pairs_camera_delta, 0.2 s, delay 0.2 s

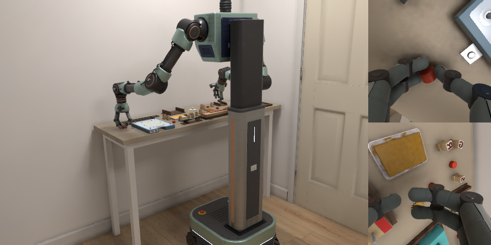R 233 -183 2352, -18 65 74, -30 -75 59, 12, tips 0 -43 132, 12 -14 124, -12 -14 124. L -372 21 2000, 3 96 26, 98 2 -20, 10, tips 0 14 144, 12 -10 144, -12 -16 146. Base. Camera 539, -3 -97 -26

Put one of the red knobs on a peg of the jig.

R: position x=+0 y=+0 z=+0 grip=-1 thumb thumb_x=+0 thumb_y=+0 thumb_z=+0 index index_x=+0 index_y=+0 index_z=+0 middle middle_x=+0 middle_y=-1 middle_z=+0 | L: position x=-1 y=-7 z=-3 rotation rx=+13.0 ry=-2.0 rz=-3.4 grip=-10 thumb thumb_x=+0 thumb_y=-4 thumb_z=-2 index index_x=+0 index_y=+0 index_z=+0 middle middle_x=+0 middle_y=+6 middle_z=-2 | base forward=+0 left=+0 turn_left=+0.0
